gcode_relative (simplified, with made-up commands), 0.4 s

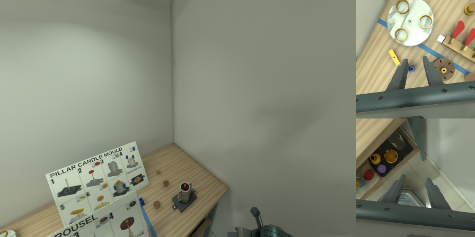R 407 -258 783, 34 16 -93, -11 -97 -20, 56. L 132 829 906, 28 -2 -96, -15 -99 -3, 40. Base. Camera 143 7 1547, 89 5 -45, 6 -100 0

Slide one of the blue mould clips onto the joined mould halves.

T2 G91 G1 X-28.1 Y19.1 Z-12.3 A-1.6 B-0.5 C5.0 S39.8
